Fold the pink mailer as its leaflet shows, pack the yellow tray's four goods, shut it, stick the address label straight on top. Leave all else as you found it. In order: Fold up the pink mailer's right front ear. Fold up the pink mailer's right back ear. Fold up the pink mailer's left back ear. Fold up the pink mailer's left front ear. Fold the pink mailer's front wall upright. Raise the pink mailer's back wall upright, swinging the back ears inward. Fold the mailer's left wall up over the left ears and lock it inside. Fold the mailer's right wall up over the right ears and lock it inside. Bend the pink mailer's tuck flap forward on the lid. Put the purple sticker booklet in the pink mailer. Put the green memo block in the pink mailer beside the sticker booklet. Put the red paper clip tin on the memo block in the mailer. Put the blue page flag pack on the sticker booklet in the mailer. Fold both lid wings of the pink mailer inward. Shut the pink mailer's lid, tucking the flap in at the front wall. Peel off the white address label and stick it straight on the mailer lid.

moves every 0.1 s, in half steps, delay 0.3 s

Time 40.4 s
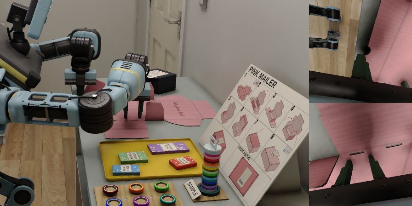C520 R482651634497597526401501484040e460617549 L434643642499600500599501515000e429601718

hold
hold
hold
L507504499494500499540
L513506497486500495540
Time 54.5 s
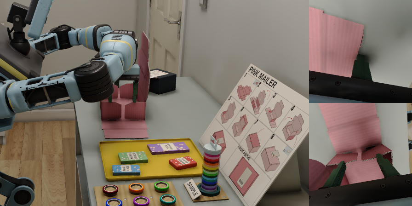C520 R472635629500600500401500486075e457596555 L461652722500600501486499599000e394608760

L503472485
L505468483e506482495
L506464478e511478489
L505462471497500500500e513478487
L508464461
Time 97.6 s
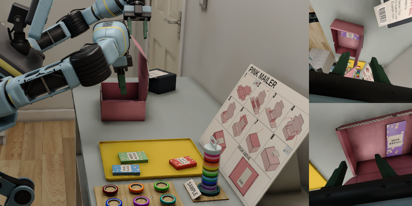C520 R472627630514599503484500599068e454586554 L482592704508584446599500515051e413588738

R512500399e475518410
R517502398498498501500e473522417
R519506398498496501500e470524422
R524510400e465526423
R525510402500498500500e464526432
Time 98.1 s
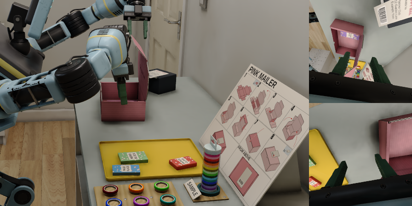C520 R475627602514599503481500598068e448591529 L482592703508584446599500515051e413588738

R526510401500498500500e461528434
R526510401498496501500e462528441
R528510402e463524450
R528510402500498500500e463520456
R524510405500498500500
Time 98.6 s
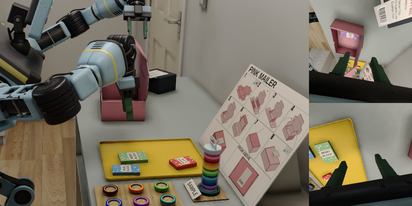C520 R482630575513599503478500598068e438598510 L482592704508584446599500515051e413588738

R521508420500498500500
R517506441
R508504468498498501500
hold
R500500500499500498500
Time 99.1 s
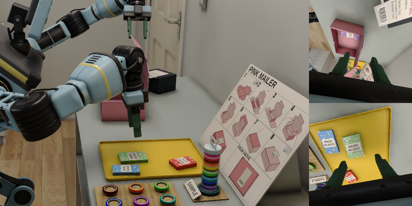C520 R488632553513599504476499597068e430603501 L482592703508584446599500515051e413588738

hold
hold
R503524500
R504550499
R503566498
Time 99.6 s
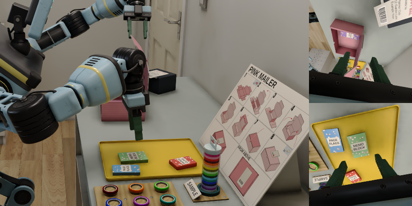C520 R489632550514599503476500597068e428604499 L482592704508584446599500515051e413588738

R503568500
R501560502e495516491
R500544500e495510494
R500524500e498504497
hold
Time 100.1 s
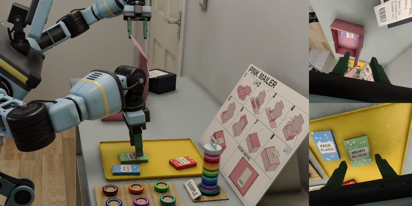C520 R489648550514599503476500597068e427609497 L482592704508584446599500515051e413588738

R500498500
hold
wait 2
R500500500500502500497
hold
R500500500500500500497
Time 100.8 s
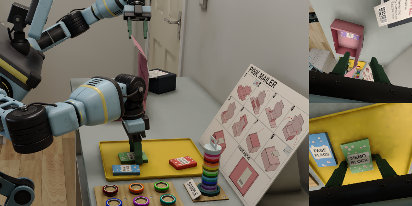C520 R489651550514599503476500597068e427610497 L482592704508584446599500515051e413588738

hold
R500500500500500500497
hold
R500500500500500500497
hold
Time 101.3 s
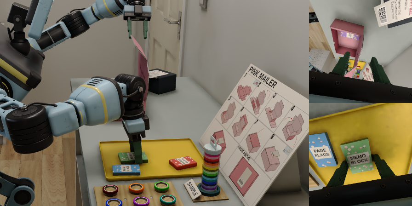C520 R489651550514599503477500597060e427610497 L482592704508584446599500515051e413588738

R500500500500500500497
hold
R500500500500500500497
hold
R500486500
R500464500
R499438508
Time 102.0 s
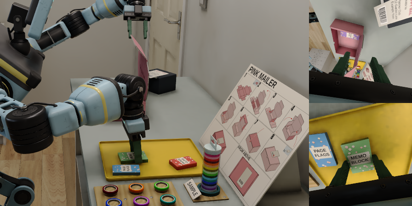C520 R489651550514599503477500597055e427610497 L482592704508584446599500515051e413588738

R495418519
R490416539500502500500e523464526
R482432562500504500500e530462535
R477456581500504500500e535466541
R475478591500504500500e535468544
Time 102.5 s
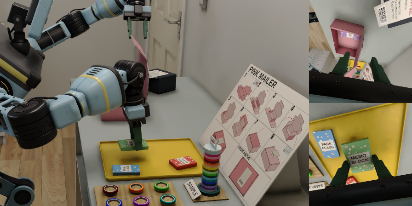C520 R489636553514599503477500597055e430604501 L482592704508584446599500515051e413588738

R474490597500504500500
R472494598500504500500
R472496598500504500500
R472496598502504499500
R474496599502504499500e533472568
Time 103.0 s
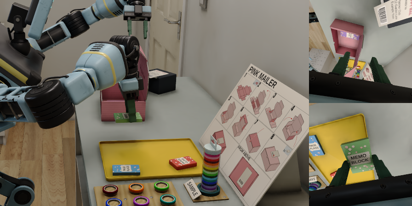C520 R482628577514599502481500598055e440596513 L482592704508584446599500515051e413588738

R476496600500504500500e530468573
R481498599500504500500
R486502600
R492502600502502499500
R498504601
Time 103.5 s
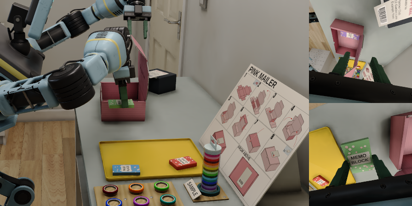C520 R475627604513599502485500599055e449589533 L482592704508584446599500515051e413588738

R501506601e514486596
R499506602500502500500
R497504591
R498504572502500499500
R500502546
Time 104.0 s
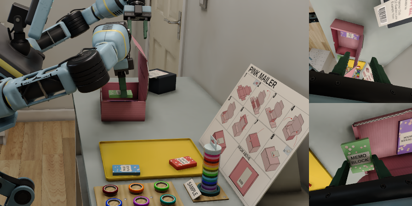C520 R474628628513599502486500599055e454587553 L482592704508584446599500515051e413588738

R500500520
hold
hold
hold
hold
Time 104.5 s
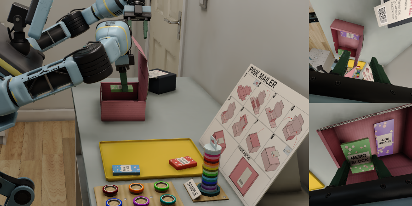C520 R473628645514599502487500599055e454587569 L482592704508584446599500515051e413588738

R502518499
R504538499
R507558499e509522498
R508570501e510528497
R508572501e510530497
R506562501e510530500
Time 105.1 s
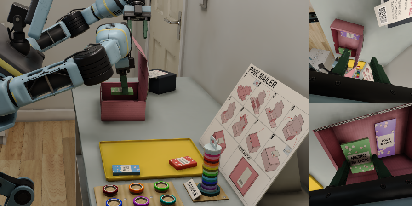C520 R474634645514599502487500599055e456590568 L482592704508584446599500515051e413588738

R503548500e507524499
R500532500
R500516500
hold
hold
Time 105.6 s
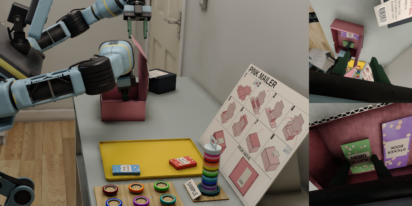C520 R475650645514599502487500599055e458597568 L482592704508584446599500515051e413589738

hold
R500502500500500500511
hold
hold
hold
